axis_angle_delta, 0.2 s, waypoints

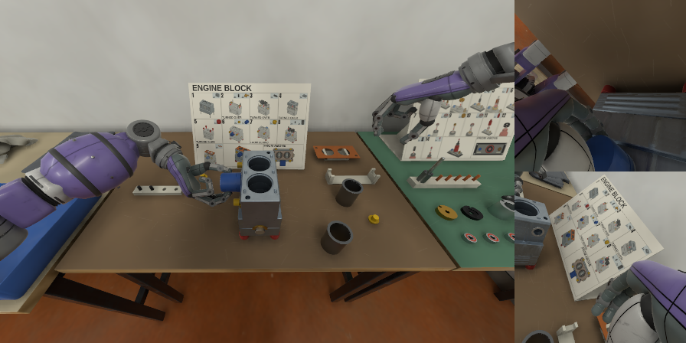R 531 -317 1043, 0 0 -100, 71 71 0, 38, tips 15 20 124, 24 73 125, 6 74 125, -10 40 66. L 471 78 939, 1 -100 -2, 72 -1 69, 40, tips 16 -19 124, 24 -74 125, 6 -75 125, -10 -40 63. Base. Head 0 45. Camera 182 0 1266, 71 0 -71, 0 -100 0

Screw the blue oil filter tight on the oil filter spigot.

right position: 0.0 0.0 0.0; gripper: 3.9; thumb: 0.0 0.0 0.0; index: 0.0 -0.1 0.0; middle: 0.0 0.0 0.0; ring: 0.0 0.0 -0.1
left position: -0.1 0.1 0.0; rotation: 0.02 -1.00 0.00 25.0; gripper: 2.6; thumb: 0.0 -2.7 -0.7; index: -0.2 1.4 -0.3; middle: 0.0 1.4 -0.4; ring: 0.0 0.0 -0.2
base: 0.0 0.0 0.0
head: 0.0 -0.1
